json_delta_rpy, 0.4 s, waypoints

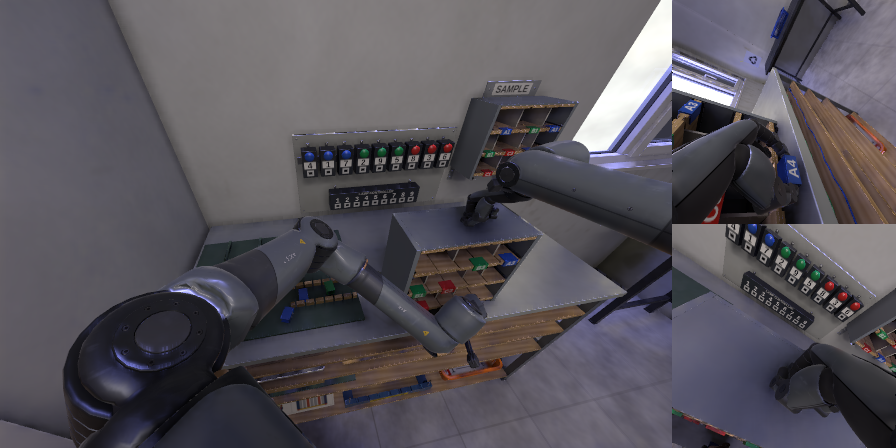R 687 35 280, -14 -7 -99, 76 63 -15, 0, tips 37 65 99, 25 44 63, 6 40 65, -13 37 59. L 608 -20 32, 32 32 -89, -81 57 -9, 16, tips 16 -24 123, 25 -68 124, 6 -45 64, -14 -43 57. Base. Head 37 38. Camera 112 51 644, 63 47 -61, 60 -80 0

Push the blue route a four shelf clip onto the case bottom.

{"right": {"position": {"x": -0.9, "y": -3.3, "z": -26.9}, "rotation": {"roll": -2.6, "pitch": 1.8, "yaw": 0.2}, "thumb": {"thumb_x": -0.2, "thumb_y": -16.1, "thumb_z": 15.9}, "index": {"index_x": 0.0, "index_y": -0.8, "index_z": -0.1}, "middle": {"middle_x": 0.0, "middle_y": -0.3, "middle_z": 0.0}, "ring": {"ring_x": -0.4, "ring_y": 0.0, "ring_z": 0.6}}, "left": {"position": {"x": 9.3, "y": 4.4, "z": -3.1}, "rotation": {"roll": 0.0, "pitch": 0.0, "yaw": -0.1}, "grip": 0.01, "thumb": {"thumb_x": 2.0, "thumb_y": -5.0, "thumb_z": -1.0}, "index": {"index_x": 0.0, "index_y": 5.0, "index_z": -1.0}, "middle": {"middle_x": 0.0, "middle_y": -0.1, "middle_z": 0.6}, "ring": {"ring_x": 0.0, "ring_y": 0.0, "ring_z": -1.0}}, "base": {"forward": 0.1, "left": 0.0, "turn_left": 0.0}}
